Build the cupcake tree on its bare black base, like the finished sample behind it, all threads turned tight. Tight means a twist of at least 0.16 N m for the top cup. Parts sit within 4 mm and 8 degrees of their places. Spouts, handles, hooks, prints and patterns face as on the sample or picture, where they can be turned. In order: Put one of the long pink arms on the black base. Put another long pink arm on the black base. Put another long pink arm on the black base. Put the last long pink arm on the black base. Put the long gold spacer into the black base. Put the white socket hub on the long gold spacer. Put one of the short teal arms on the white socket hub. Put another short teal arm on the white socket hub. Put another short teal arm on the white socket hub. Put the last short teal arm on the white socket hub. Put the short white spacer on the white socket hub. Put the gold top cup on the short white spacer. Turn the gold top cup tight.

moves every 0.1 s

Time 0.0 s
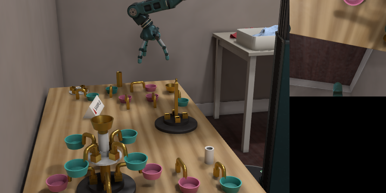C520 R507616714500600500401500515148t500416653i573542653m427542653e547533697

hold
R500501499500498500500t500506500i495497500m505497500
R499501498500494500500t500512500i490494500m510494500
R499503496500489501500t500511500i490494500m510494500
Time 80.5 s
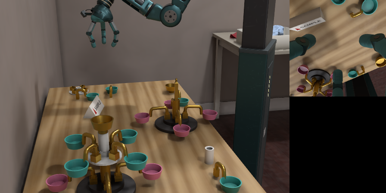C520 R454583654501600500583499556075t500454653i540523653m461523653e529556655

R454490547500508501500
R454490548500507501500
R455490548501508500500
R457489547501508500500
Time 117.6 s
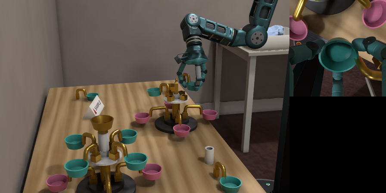C520 R549617605500600501480499598047t500470652i529517652m472516652e610575628

R514475445499488500500
R510479443499487500500
R505485443499486500500
R498493447498486498500
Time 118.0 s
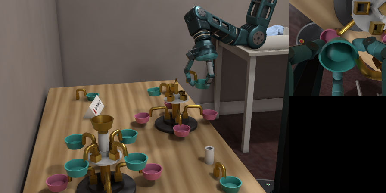C520 R553608582499600501462499593047t500470652i529517652m472516652e605573621

R493500455498486496500
R490506469497489497500
R491508482497493498500t500514495i480490492m520490492
R495505493
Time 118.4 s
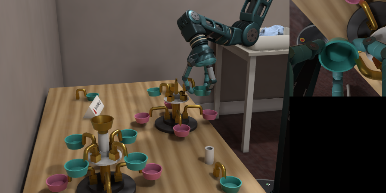C520 R550610567504600498448504585047t500470652i529517652m472516652e596569613

R498501499499499500500i480490492m520490492
Ri480490492m520490492
Ri480490492m520490492
R500500500i480490492m520490492
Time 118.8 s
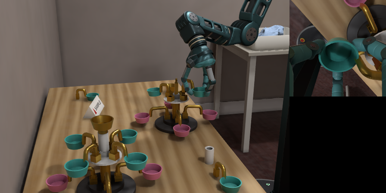C520 R550611567504600497447504585047t500470652i529517652m472516652e595569613

R500501500i480490492m520490492
R500502500501500501500i480490492m520490492
R500504500i480490492m520490492
R500504500i480490492m520490492
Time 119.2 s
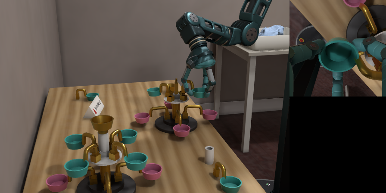C520 R550611567503600498447503585047t500470652i529517652m472516652e596569613

R500504500i480490492m520490492
R500503500i480490492m520490492
R500504500i480490492m520490492
R500506501i480490492m520490492
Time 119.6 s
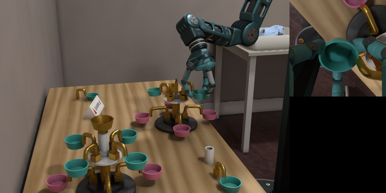C520 R550613567503600498447503585047t500470652i529517652m472516652e596569613

R500507501i480490492m521490492
R500508500i480490492m521490492
R500508500i480491492m521491492
R500507500i480491492m520491492
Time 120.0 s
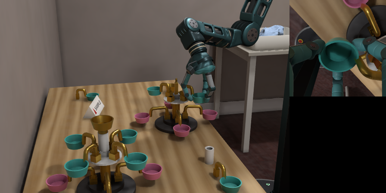C520 R550617567503600498447503585047t500470652i529517652m472516652e597569614

R500506500i480491492m521491492
R500505499i480491492m521491492
Ri480491492m521491492
Ri480491492m521491492
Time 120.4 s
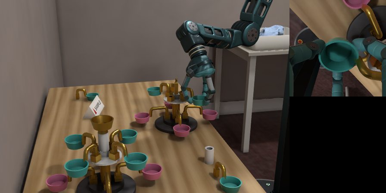C520 R550619567503600498447503585047t500470652i529517652m472516652e597569614

Ri480491492m521491492
Ri479491492m521491492
Ri479491492m521491492
Ri479491492m521491492
Rt500510497i484493495m516493495
Rt500504499i494498499m506498499
R500499500t500499500i501500500m499500500
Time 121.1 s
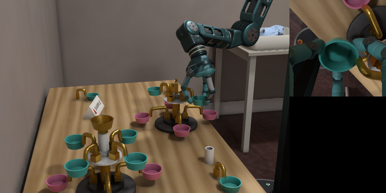C520 R550619567503600498447503585048t500469652i529517652m472516652e597569614

R500498500t500499500
R500498500t500498500i501501500m499501500
R500498500t500498500i501501500m499501500
R500498500t500494500i505503500m495503500
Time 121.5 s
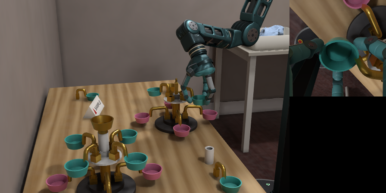C520 R550618567503600498447503585053t500467652i531518652m470518653e597569614

Rt500489500i510506500m492505500
Ri508505500
Ri504502500
hold
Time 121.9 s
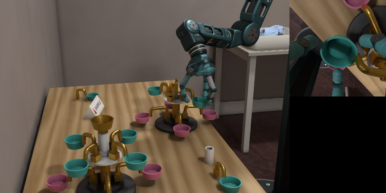C520 R550618567503600498447503585071t500457652i539523652m463522653e597569614

R500498500i499499500
R500491500
R501483500
R502480496500501500500
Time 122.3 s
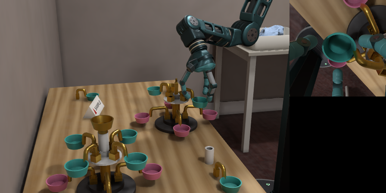C520 R550613567503600498447503585072t500456652i539522652m462522652e596569613

R503482489501502500500
R507490477502506500500
R510498468503510500500
R511511465502513500500
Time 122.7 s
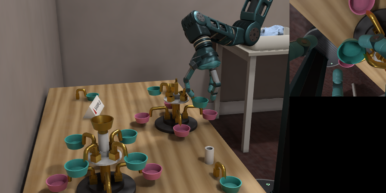C520 R552610559503600500454501589072t500456652i539522652m462522652e596568609

R510522467500515500500
R506531475499514501500
R502535483499513502500
R500531490499510502500
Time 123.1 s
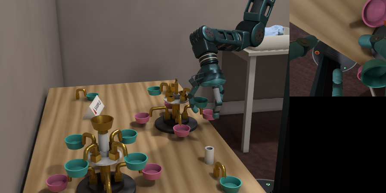C520 R555623547502600501475500597072t500456652i539522652m462522652e599568606

R499523494499506502500
R499512497
R500505499500501501500
hold
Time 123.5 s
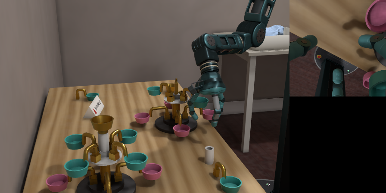C520 R554627545500600500479500598072t500456652i539522652m462522652e600569606

R500500501
hold
hold
B502500503
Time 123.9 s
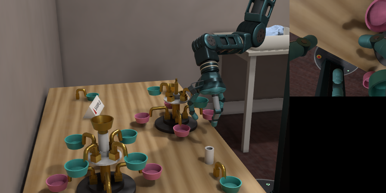C520 R554627546500600500479500598072t500456652i539522652m462522652e600569606

B510500512
B521500526
R498501499 B532501541
R497502498 B541502553
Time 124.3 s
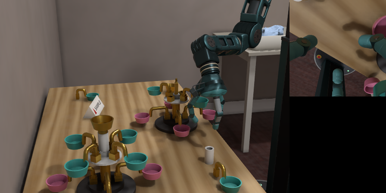C520 R554627539500600500473500596072t500456652i539522652m462522652e595569602

B549503563
R499501498 B556504569
B560504575
B562504576
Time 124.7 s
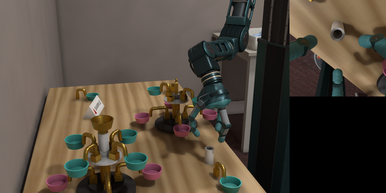C520 R552627513500600500452500588072t500456652i539522652m462522652e581569586

B562505577
B561505576
B556504570
B550503560
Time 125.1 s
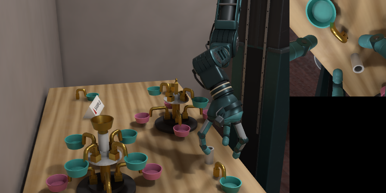C520 R556627488500600500434500575072t500456652i539522652m462522652e568569566

B542503552
B533502542
B523501528
B512501513
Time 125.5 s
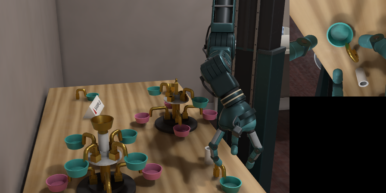C520 R560627476500600501426500567072t500456652i539522652m462522652e563569553

R499499502
hold
hold
hold
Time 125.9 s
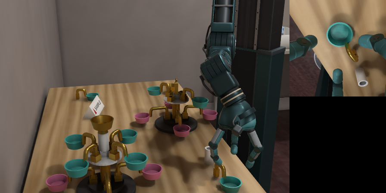C520 R560627476500600500426500567072t500456652i539522652m462522652e563569552

hold
hold
R500500500
hold
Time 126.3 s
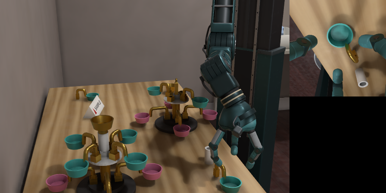C520 R560627476500600500426500567072t500456652i539522652m462522652e563569552

hold
hold
R498505500
R496510500
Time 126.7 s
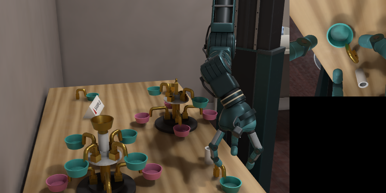C520 R560628476500600500426500567072t500456652i539522652m462522652e563569552

R496512500500501500500
R497511501
R499507501
hold
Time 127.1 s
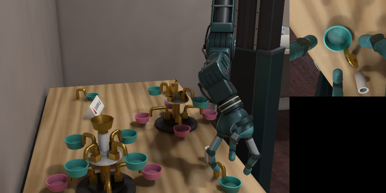C520 R559632476500600500426500568072t500456652i539522652m462522652e562569552

hold
hold
R500504500
R500508500
R500513500
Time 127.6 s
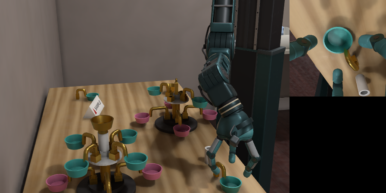C520 R559634476500600500426500568072t500456652i539522652m462522652e562569552

R500516500
R500520500
R500521500
R500519500
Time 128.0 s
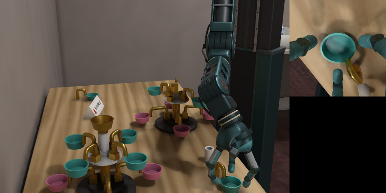C520 R559643476500600500426500568072t500456652i539522652m462522652e562568550

R500514500
R500509500
R500506500
hold
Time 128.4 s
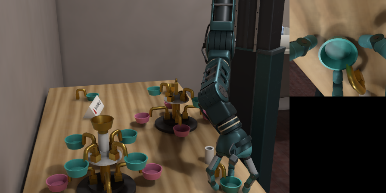C520 R559646476500600500426500568072t500456652i539522652m462522652e562567549

hold
hold
Rt500505500i495497500m505497500
Rt500511500i490494500m510494500
Rt500511500i490494500m510494500
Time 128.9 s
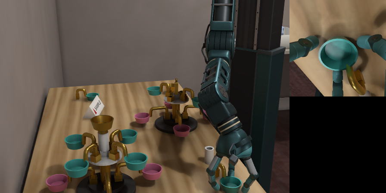C520 R559646476500600500426500568062t500461652i535520652m466520653e562567549

Rt500511500i490494500m510494500
Rt500503500i495497499m505497499
Rt500508498i489494496m511494496
Rt500513495i482490492m518489492
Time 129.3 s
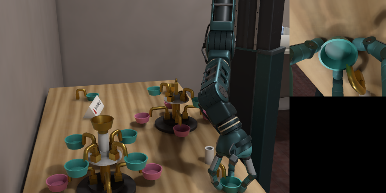C520 R559646476500600500426500568050t500467653i529517653m471517653e562567549

Rt500514494i481489491m519489491
hold
Rt500513495i482490493
Rm518490492
hold
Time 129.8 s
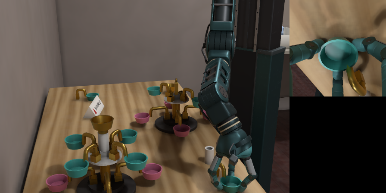C520 R559646476500600500426500568048t500468651i528516652m472516652e562567549

hold
R500489500
R499479501
R493472509500499499500
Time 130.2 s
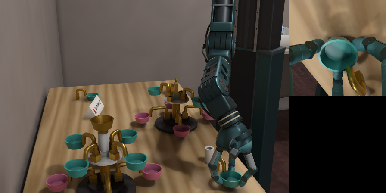C520 R559641477500600500426500568048t500468651i528516652m472516652e562568550

R485471519501498499500
R475471532
R468474543500501501500
R466478551500506501500
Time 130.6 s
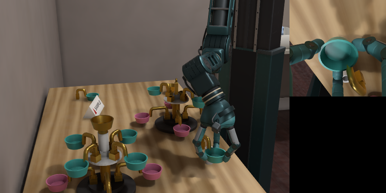C520 R548629491500600499426501568048t500468651i528516652m472516652e561572562

R467480554500510500500
R467482556501514500500
R468482556501517500500
R468483557501520500500
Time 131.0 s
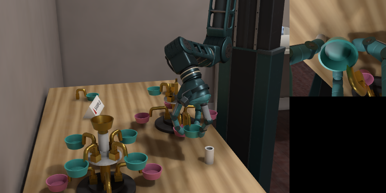C520 R535621514501600499442501582048t500468651i528516652m472516652e565576578

R469483557501523500500
R469483558502526500500
R470482557502529500500
R471483558501532500500
